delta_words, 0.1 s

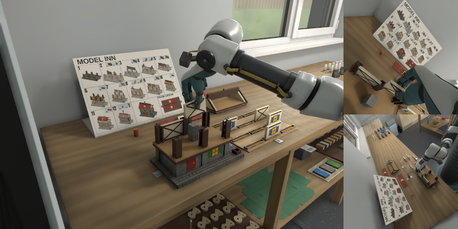R 66 246 641, 10 99 8, -57 0 82, 4, tips 15 39 125, 24 58 125, 6 57 126, -10 42 57, -22 42 51. Base. Camera 400, -1 40 92, 100 2 0

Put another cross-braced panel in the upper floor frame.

R right 1 down 3 away 1 tipnear 2 tipleft 3 close 4t501511496i499496499m500495498r500500500l501499500 B500500500
